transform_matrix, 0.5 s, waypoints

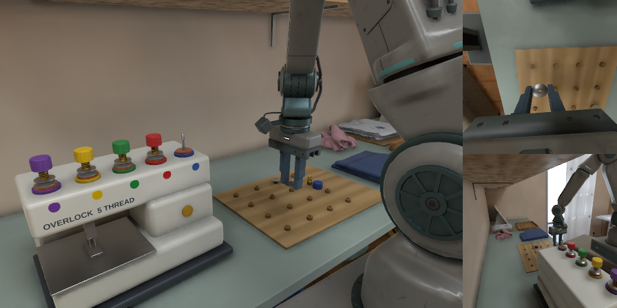R 427 -140 118, 1 0 -100, 100 8 1, 29. Base. Camera -44 329 418, 79 -51 -34, -55 -83 -2
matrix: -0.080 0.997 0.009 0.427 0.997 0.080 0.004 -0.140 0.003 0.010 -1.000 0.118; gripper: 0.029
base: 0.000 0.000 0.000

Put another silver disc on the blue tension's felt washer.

matrix: -0.079 0.997 0.001 0.480 0.997 0.079 0.005 -0.006 0.005 0.002 -1.000 0.260; gripper: 0.020
